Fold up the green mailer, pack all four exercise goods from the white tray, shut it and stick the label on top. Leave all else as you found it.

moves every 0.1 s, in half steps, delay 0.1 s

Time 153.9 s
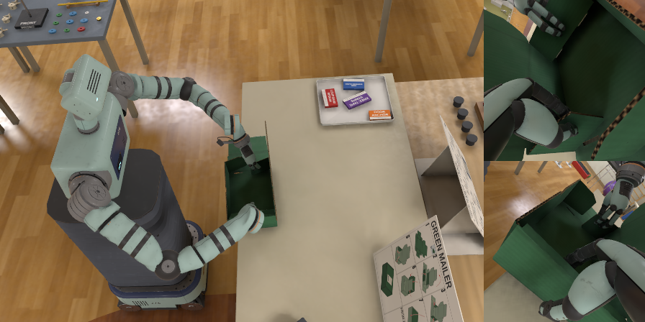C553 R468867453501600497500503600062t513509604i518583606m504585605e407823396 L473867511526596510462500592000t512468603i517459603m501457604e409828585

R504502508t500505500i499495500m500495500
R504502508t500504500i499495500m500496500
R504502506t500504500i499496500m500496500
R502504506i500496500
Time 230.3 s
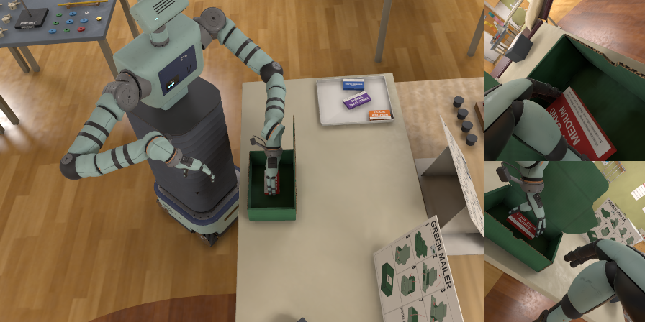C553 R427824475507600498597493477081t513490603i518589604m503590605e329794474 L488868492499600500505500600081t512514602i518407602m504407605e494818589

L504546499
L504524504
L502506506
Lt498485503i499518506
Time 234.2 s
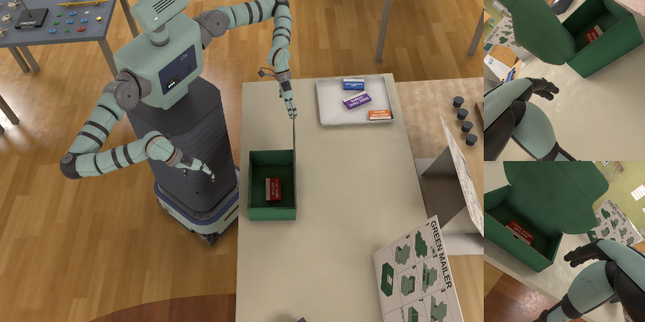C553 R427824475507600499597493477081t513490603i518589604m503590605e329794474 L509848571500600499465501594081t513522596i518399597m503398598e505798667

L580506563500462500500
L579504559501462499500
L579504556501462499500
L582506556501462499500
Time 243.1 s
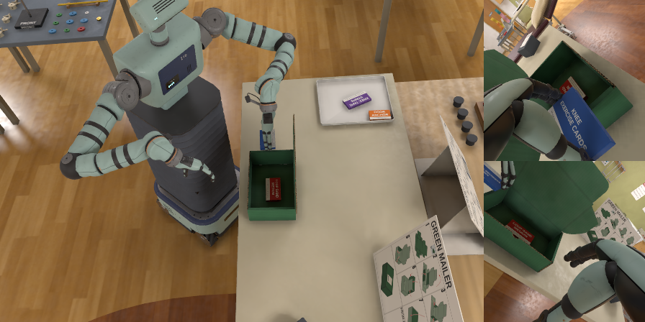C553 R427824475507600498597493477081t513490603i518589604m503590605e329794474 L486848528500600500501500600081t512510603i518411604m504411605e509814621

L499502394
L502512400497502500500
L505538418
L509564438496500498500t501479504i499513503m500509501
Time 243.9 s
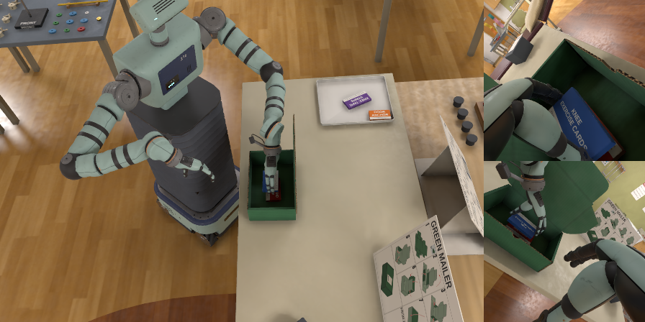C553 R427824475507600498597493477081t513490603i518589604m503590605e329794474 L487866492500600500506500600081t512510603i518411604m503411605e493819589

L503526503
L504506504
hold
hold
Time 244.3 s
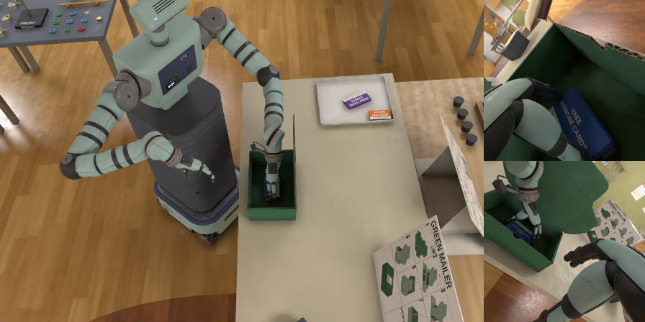C553 R427824475507600498597493477081t513490603i518589604m503590605e329794474 L488873491500600499505501600081t512510603i518411604m503411605e491822588

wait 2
Lt501489503i500506502m500504501
Lt499500500i500501500m500500501
Lt500501500i500499500m500499500
Lt500501499i500499499m500499499
Lt500501499i500498498m500498498
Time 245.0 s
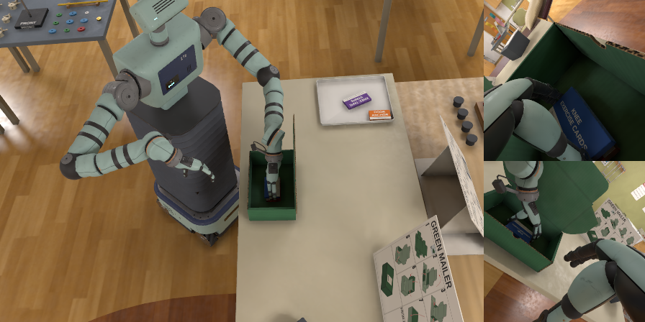C553 R427824475507600499597493477081t513490603i518589604m503590605e329794474 L488873491500600499505501600081t512512603i518409603m503410606e491822588

Lt500502499i500498498m500497498
Lt500507496i500490494m500494497
Lt500506497i500488492
Lt500504498
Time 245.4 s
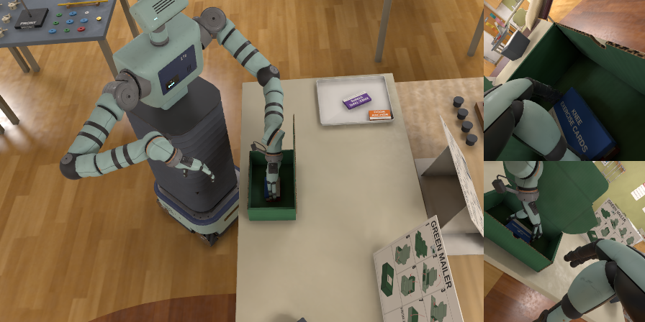C553 R427824475507600499597493477081t513490603i518589604m503590605e329794474 L488873491500600499505501600081t513516601i518406602m503406603e491822588

Li500498498
L498480504i500504502
L497452505t500499500
L495426510
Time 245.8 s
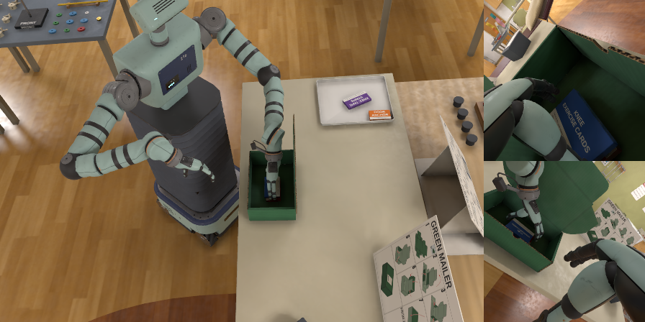C553 R427824475507600499597493477081t513490603i518589604m503590605e329794474 L488870492500600499505501600081t513518599i518402599m503404602e492821589

L491406516
L489410536
L492430566
L497458591
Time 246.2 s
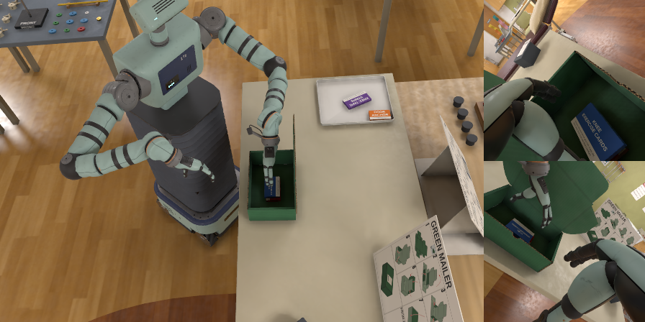C553 R427824475507600499597493477081t513490603i518589604m503590605e329794474 L486852497501600498505502600081t513517599i518404600m503403602e498815592

L501480603501500501500
L502492608
L500496609503498500500
L502496608
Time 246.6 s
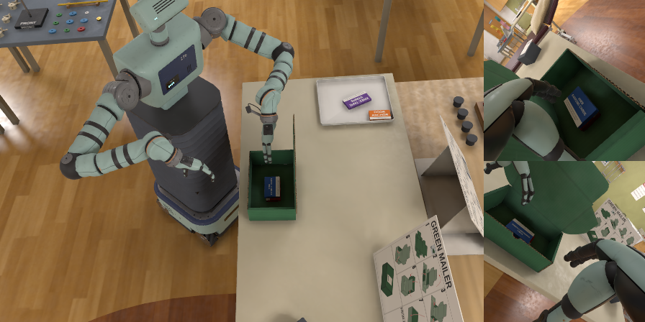C553 R427824475507600499597493477081t513490603i518589604m503590605e329794474 L486848520501600498504502600081t513517599i518404600m503403602e507815611

L508496608503498503500
L515496607
L525498606501496501500
L539498602501494501500
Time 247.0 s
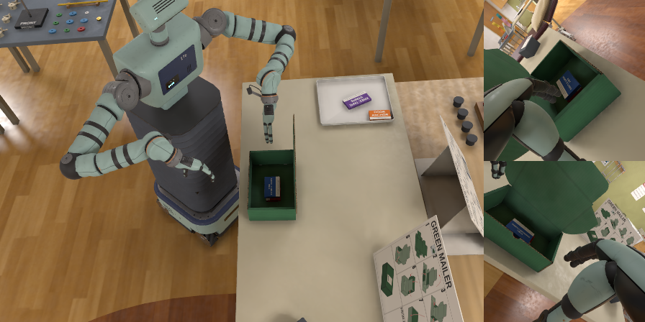C553 R427824475507600499597493477081t513490603i518589604m503590605e329794474 L489848543501600498502502600081t513517599i518404600m503403602e510813634

L551498594503494500500
L561500587503492500500
L569500581501492501500
L578500573500490500500
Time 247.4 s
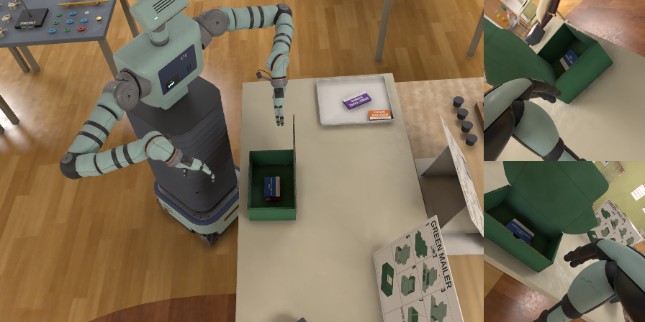C553 R427824475507600499597493477081t513490603i518589604m503590605e329794474 L501848563500600498497502600081t513517599i518404600m503403602e508804658

L582502566500488500500
L589504558500488500500
L593506548501488499500
L595506541501486499500
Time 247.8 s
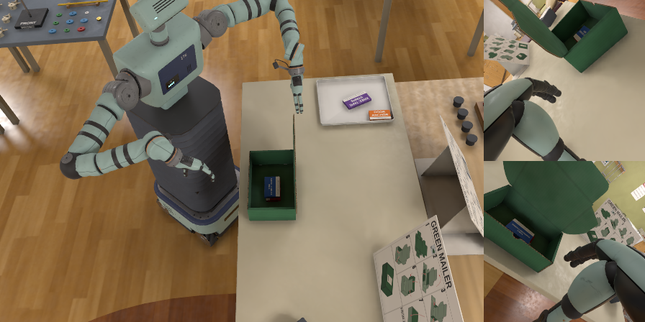C553 R427824476507600498597493477081t513490603i518589604m503590605e329794474 L520849577500600498488502599081t513517599i518404600m503403602e504794671

L598506536500486500500
L599506533500486500500
L597506531501486499500
L596506533500486497500
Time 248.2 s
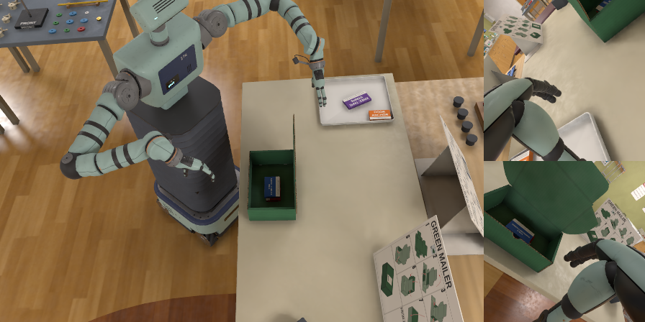C553 R427824475507600498597493477081t513490603i518589604m503590605e329794474 L542851585500600498478502597081t513517599i518404600m503403602e503794671

L597508534500486497500
L599506533501488499500
L599504530501488499500
L599506530500486497500
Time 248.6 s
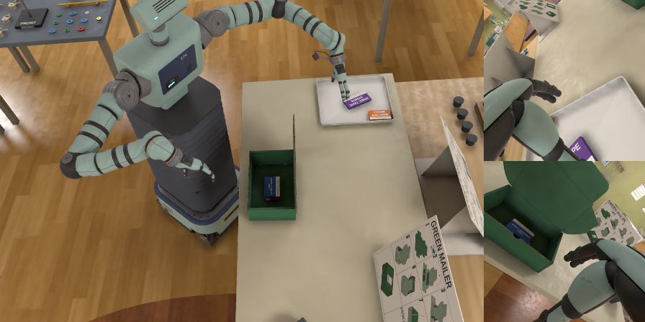C553 R427824476507600498597493477081t513490603i518589604m503590605e329794474 L565853592500600498469502595081t513517599i518404600m503403602e506799665

L597506531500486497500
L572504524
L532500509503496497500
hold
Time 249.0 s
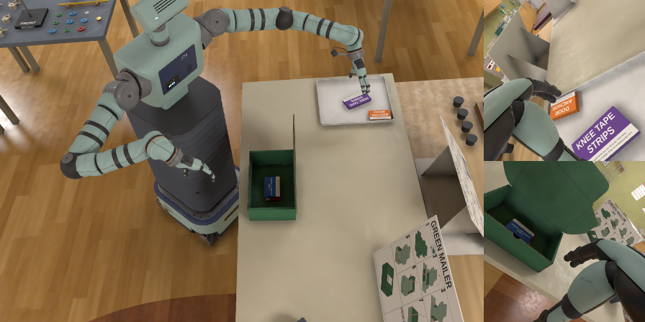C553 R427824475507600498597493477081t513490603i518589604m503590605e329794474 L583855598500600498462502592081t513517599i518404600m503403602e510804652

hold
hold
hold
hold
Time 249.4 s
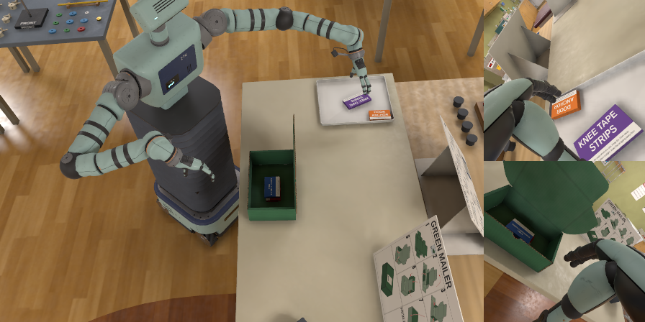C553 R427824476507600498597493477081t513490603i518589604m503590605e329794474 L583854598501600499461501592081t513517599i518404600m503403602e510804651

L496498498
L496498498
hold
hold
L497536503502500490500t500497502i500505503m500506503
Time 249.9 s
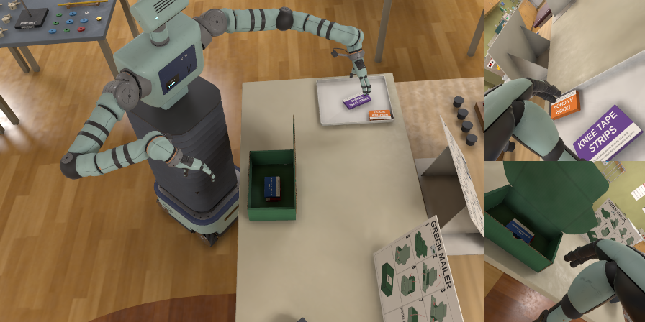C553 R427824476507600498597493477081t513490603i518589604m503590605e329794474 L583855597501600499461501592081t513517599i518404600m503403602e510804651

L497572503504498480500t500492504i500511505m500512503
L497572503504498483500t500491505i500512505m500512503
L497558503502500490500t500491504i500510503m500510502
L497548500t500497501i500500501m500504501
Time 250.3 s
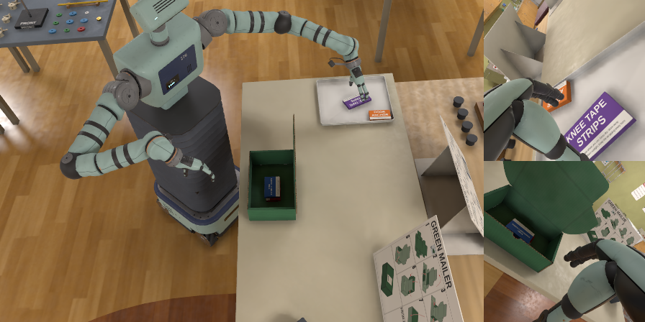C553 R427824476507600498597493477081t513490603i518589604m503590605e329794474 L583867598510599501460503592081t512512602i518412604m503413605e508810653

L497538500t500491502i500503501m500506500
L497522500t500496500i500502500m500501500
Lt500493502i500506501m500502500
Lt500486502i500510501m500504500
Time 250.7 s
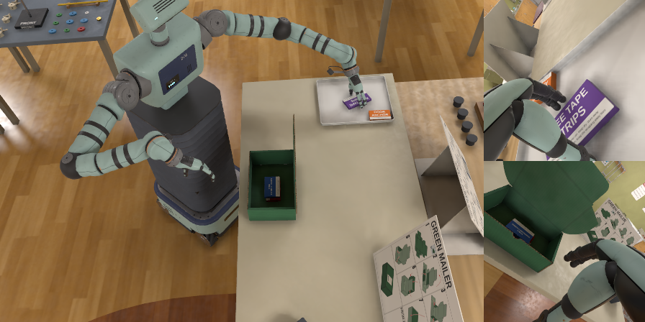C553 R427824475507600498597493477081t513490603i518589604m503590605e329794474 L583876598512599501461503592073t513504605i518417606m503420605e507815649

Lt500500499i500499500m500499500
Li500497499
Lt501507498
Lt500500499i500503499m500507500
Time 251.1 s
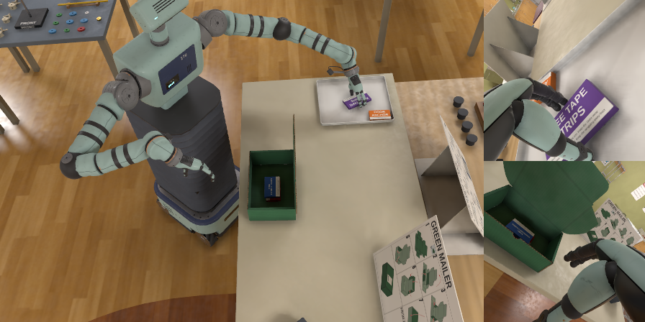C553 R427824476507600498597493477081t513490603i518589604m503590605e329794474 L583876598512599502461503592067t512500605i518420606m503420605e507815649

Lt500492500i500510500m500512500
Lt500487500i500512500m500512500
Lt500487500i500512500m500511500
Lt500489500i500505500m500505500
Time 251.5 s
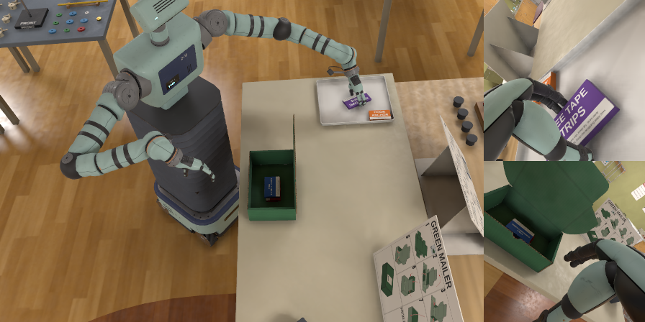C553 R427824476507600498597493477081t513490603i518589604m503590605e329794474 L583876598512599501461503592056t512496604i518427605m504428605e507815649

Lt500497500i500501500m500501499
Lt501488500i500506500m500503499
Lt501479498i500512499m500507498
L499484501t501476497i500514498m500508498
L499462501i499514498m500509498
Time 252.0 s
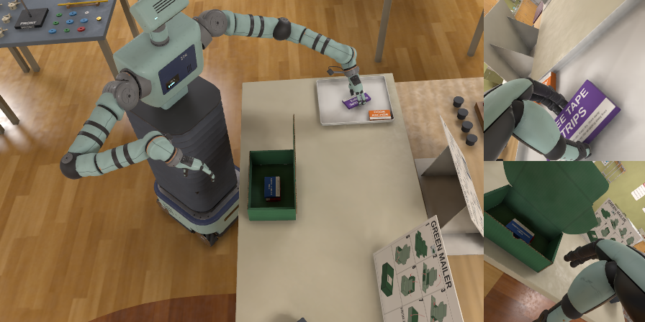C553 R427824476507600498597493477081t513490603i518589604m503590605e329794474 L583876598512599502461503592050t513493605i518430606m503430605e507815649

L499440501i499515498
L496426501t502477496i499514498m500509499
L496436501
L499468501
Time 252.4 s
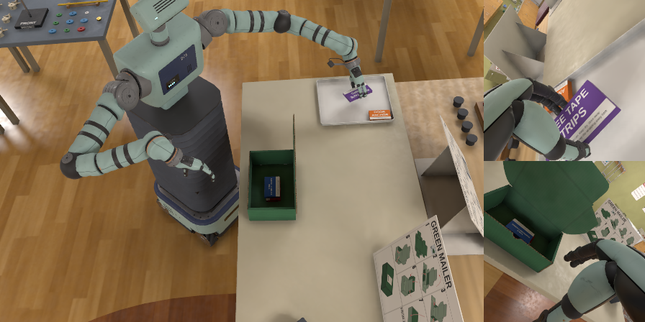C553 R427824476507600498597493477081t513490603i518589604m503590605e329794474 L583863598512599502461503592049t513492605i517431605m503431605e508809654

L499490499
hold
hold
L457484487500506500500
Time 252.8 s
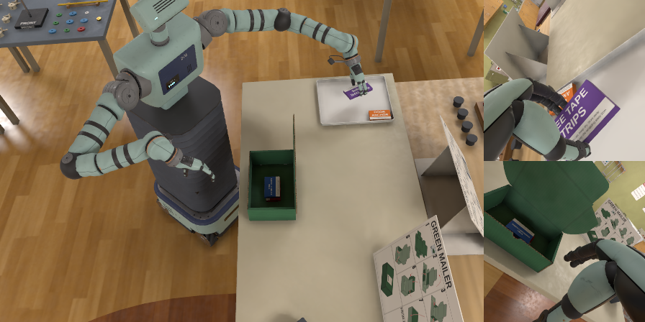C553 R427824475507600498597493477081t513490603i518589604m503590605e329794474 L583861598512599502461503592049t513492604i517431605m503431605e508807655

L414474475500510500500
L397472471500512500500e485458559
L396472470500512500500e487458546
L397474468499512501500
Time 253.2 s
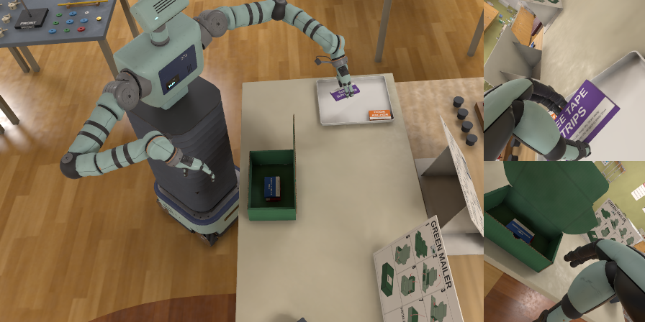C553 R427824476507600498597493477081t513490603i518589604m503590605e329794474 L566856592513599501467503594049t513492604i517431605m503431605e505801665

L399476467499514501500
L399478467500514503500
L397478468500514503500t500477496
L397482468500514503500
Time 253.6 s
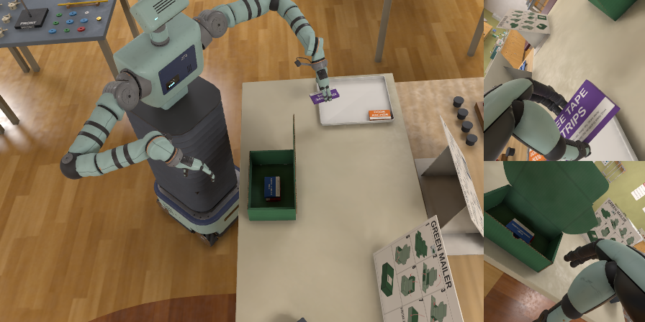C553 R427824475507600498597493477081t513490603i518589604m503590605e329794474 L544852585513599500476503597049t513492604i517431605m503431605e503794672

L396486467500514503500
L396486464499514501500
L399488458499514501500
L404490452499514501500
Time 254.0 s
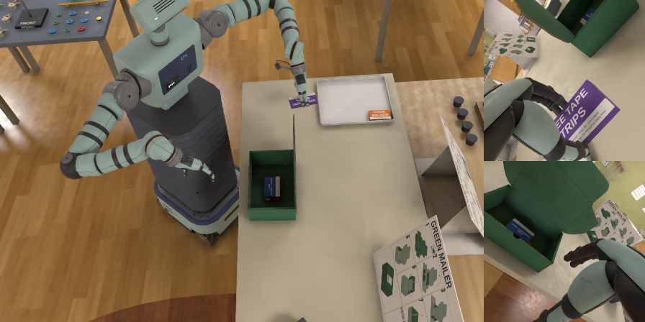C553 R427824476507600498597493477081t513490603i518589604m503590605e329794474 L521849577513599498487504599049t512492604i517431605m503431605e503792673

L407490443500514500500
L413492435501512501500
L421492429499510501500
L430494421499510501500
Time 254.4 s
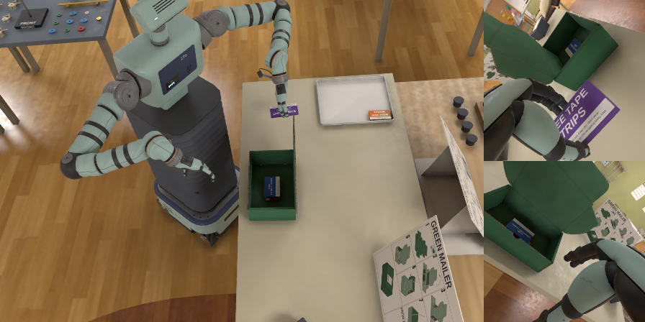C553 R427824475507600498597493477081t513490603i518589604m503590605e329794474 L502848564512599497496503600049t512492604i517431605m503431605e507802663

L437496414500508500500
L449496409500506500500
L462494403499506501500
L475496399
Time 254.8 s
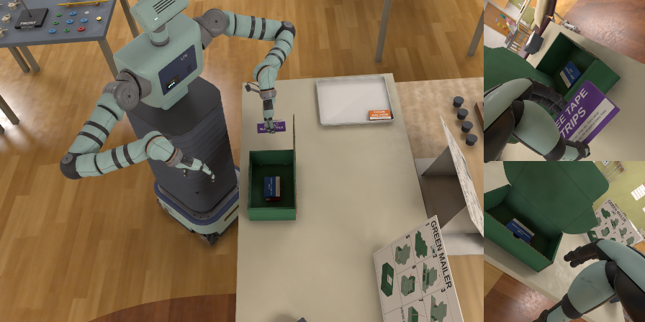C553 R427824475507600498597493477081t513490603i518589604m503590605e329794474 L489848543512599497502503600049t512492604i517431605m503431605e510812640

L486498397499502499500
L494498396499502499500
L498498398497502500500
L501498398
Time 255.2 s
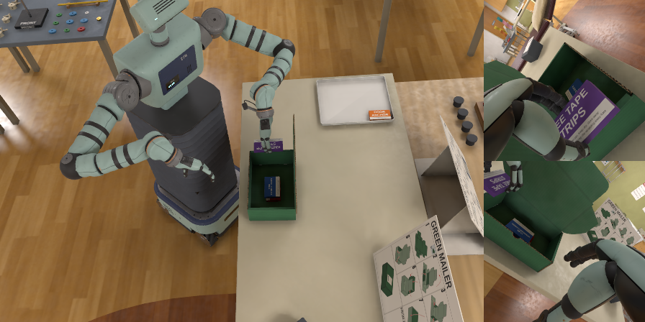C553 R427824475507600498597493477081t513490603i518589604m503590605e329794474 L486848520512599497504502600049t512492604i517431605m503431605e508815616

L500504401497502500500
L504526411
L509548428
L512564447
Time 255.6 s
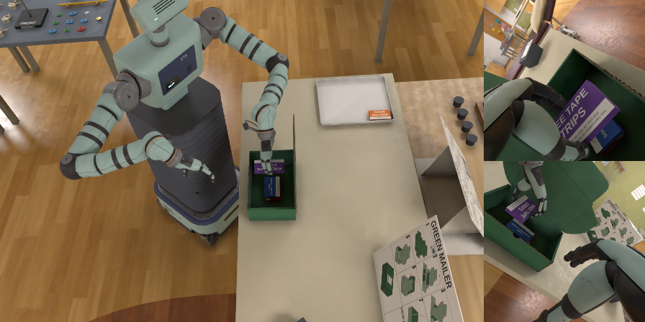C553 R427824475507600498597493477081t513490603i518589604m503590605e329794474 L486852498512599497505502600049t512492604i517431605m503431605e501815596

L512572465
L511562485
L506544498
L504524504
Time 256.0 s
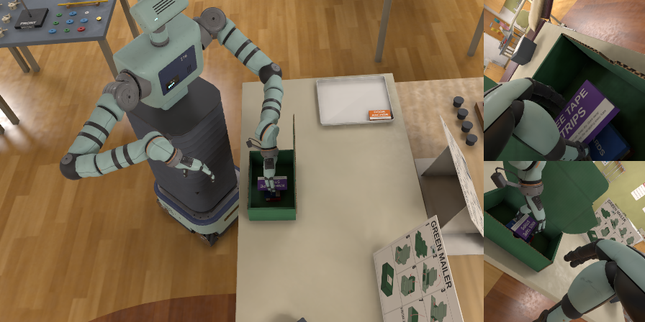C553 R427824475507600498597493477081t513490603i518589604m503590605e329794474 L488867491512599497505503600049t512492604i517431605m503431605e493820589

hold
hold
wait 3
L501496504
L502496506
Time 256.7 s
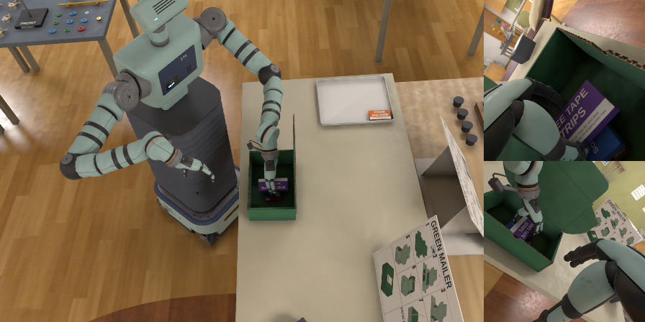C553 R427824475507600499597493477081t513490603i518589604m503590605e329794474 L488869491512599496505503600049t512492604i517431605m503431605e492821589

hold
hold
Lt502482498i500511499m500507499
L500494503t501493500i500504500m500503500
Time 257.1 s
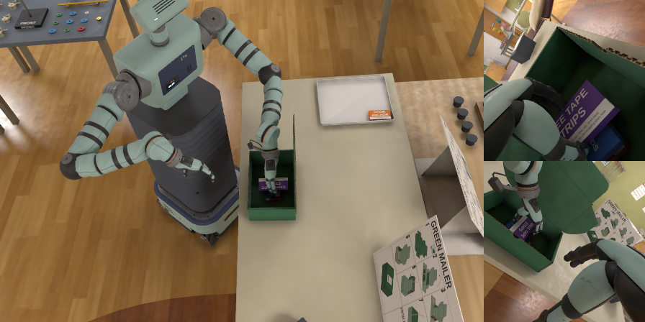C553 R427824475507600498597493477081t513490603i518589604m503590605e329794474 L489869492512599496505504600049t512492604i517431605m503431605e493821590

L500492503t500501500i500499500m500499500
L500486503i500499500m500499500
L497462505t499501500i500498500m500498500
L495434510t500501500i500498500m500498500
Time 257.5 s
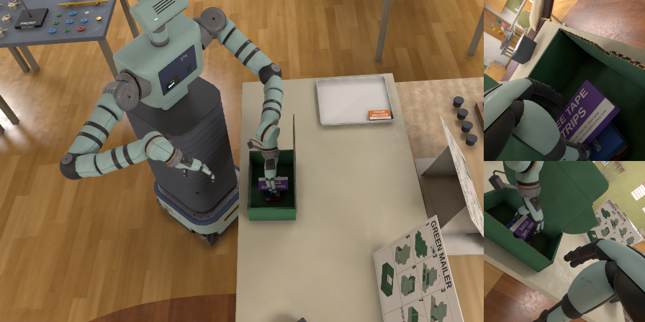C553 R427824475507600499597493477081t513490603i518589604m503590605e329794474 L489867492512599496505504600053t512495604i517429605m503429606e493821590

L490416525t500505500i500495500m500495500
L487414546t500509500i500490500m500490500
L493440573500498500500t501513500i500486500m500486500
L498470598501496501500t501515498i500484497m500483498
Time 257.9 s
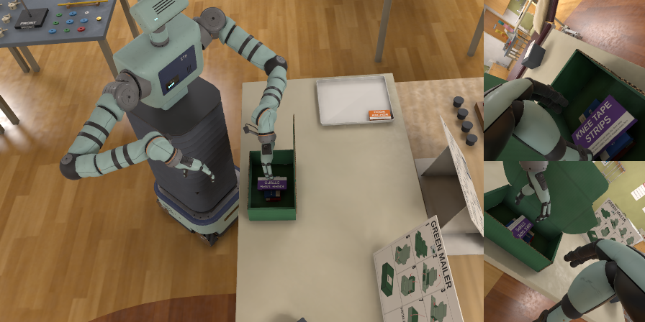C553 R427824475507600499597493477081t513490603i518589604m503590605e329794474 L487850499512599495505504600067t512501604i518422606m503422606e499816594

L500488609501496501500t501516495i500484494m500482495
L502494611501496501500t500511495m500488495
L503496609503496503500t500507496
L505498611504496502500
